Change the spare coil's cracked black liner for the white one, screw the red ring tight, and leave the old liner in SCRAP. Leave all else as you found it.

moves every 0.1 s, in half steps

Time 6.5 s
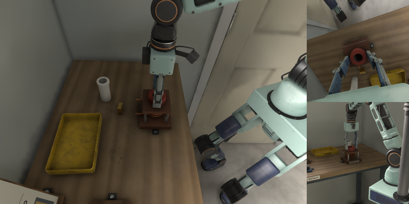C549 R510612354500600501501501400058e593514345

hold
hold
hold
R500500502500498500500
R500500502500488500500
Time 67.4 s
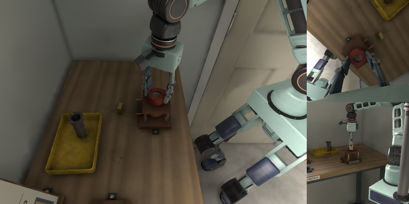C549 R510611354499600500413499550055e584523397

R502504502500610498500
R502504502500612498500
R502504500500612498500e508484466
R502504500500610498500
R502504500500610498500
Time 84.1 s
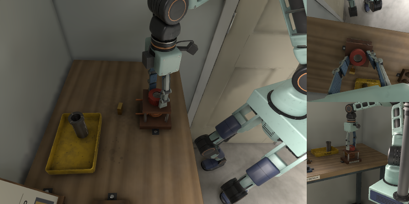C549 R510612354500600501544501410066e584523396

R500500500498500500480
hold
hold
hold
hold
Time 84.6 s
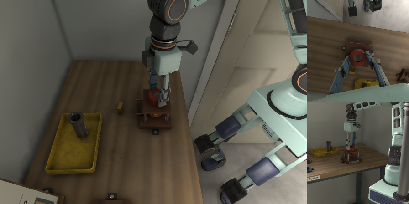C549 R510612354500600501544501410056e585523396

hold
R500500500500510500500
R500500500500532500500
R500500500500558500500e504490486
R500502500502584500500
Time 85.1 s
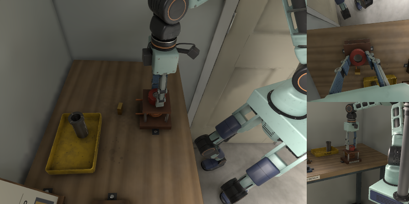C549 R510612354500600500513501401056e585521394

R500502500502602500500
R500502500502610500500
R500502502502608500500
R500502502502608500500
R500502502502610498500
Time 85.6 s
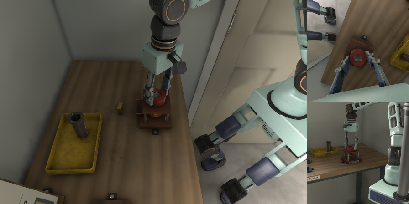C549 R510612354499600500429500430056e588516385

R500502502502610498500e504492476
R500502502502610498500
R502502502502608498500
R502502502500608498500
R502502502500610498500
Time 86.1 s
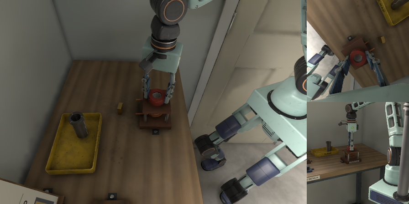C549 R510612354499600500407499536056e590514378

R502502502500610498500
R502502502500610498500
R502502502500608498500e500498486
R504502502500608498500
R504502502500610498500
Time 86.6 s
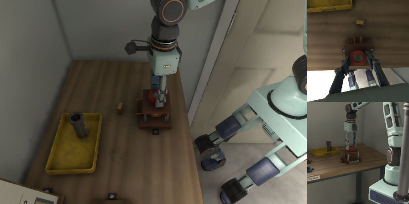C549 R509612354499600501485499599056e591512372

R504502502500610498500
R504502500498608498500
R504502500498608498500
R504502500498610498500
R504502500498610500500
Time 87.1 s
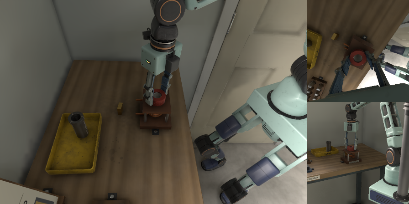C549 R510612354500600501577499564056e591512366

R502502500500608500500e502500490
R502502498500610500500
R502502498500608500500
R502502498500608500500
R502502498500602500500
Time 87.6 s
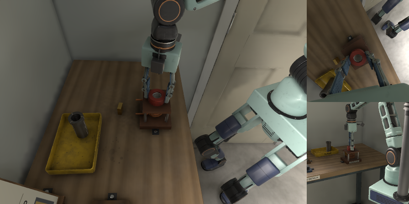C549 R510612355500600501594500466056e592512362

R500502498500586502500
R500502498500570502500
R500502498500554500500
R500502498500542500500
R500502498500534500500
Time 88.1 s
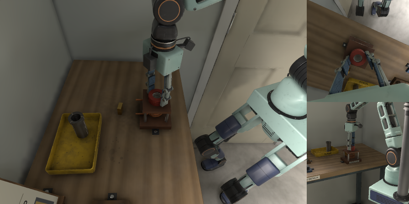C549 R510612354500600501561500421056e592512359

R500502498500526500500
R500502500500522500500
R498502500500520500500
R498502500500520500500
R498502500500520500500
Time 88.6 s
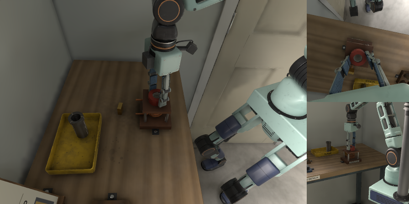C549 R510612354500600501546500411056e592512358

R498502500500516502500
R500500500500500500500
hold
hold
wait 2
R500500500500496500520
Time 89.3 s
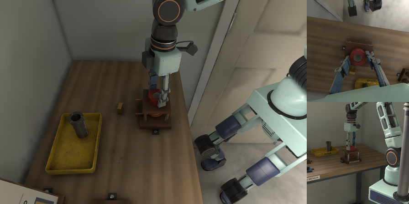C549 R510612354500600501543501410056e592512358

hold
hold
hold
hold
R500484500
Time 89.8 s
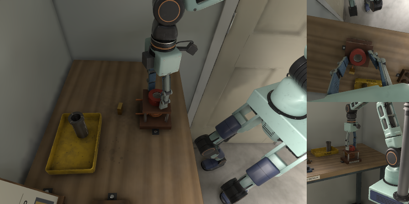C549 R510612354500600501545501411076e592512358

R500458500
R500434500500496508500
R498420500498488520500
R498416498498480532500
R498424498500474540500
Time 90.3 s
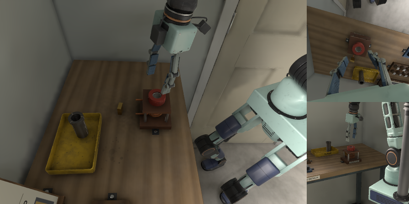C549 R509593354482598499554509416076e605506360

R498440498500474542500
R498456500502480536500
R498474502502488524500
hold
hold
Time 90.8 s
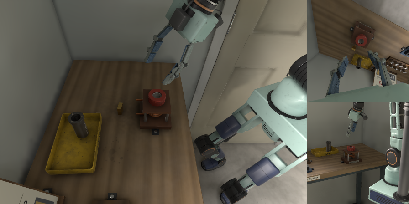C549 R509584354460592496561523424076e622502363

R498500500500500500500
hold
hold
hold
hold
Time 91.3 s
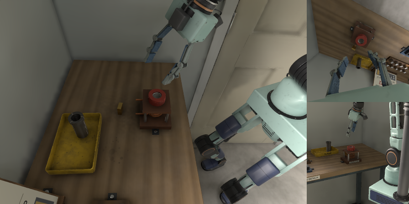C549 R509584354460592496561523424076e622502363

hold
hold
hold
hold
hold
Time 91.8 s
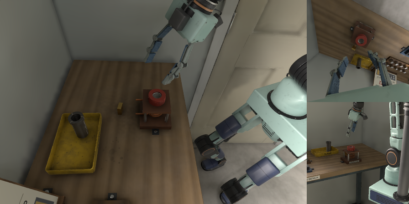C549 R509584354460592496561523424076e622502363

done
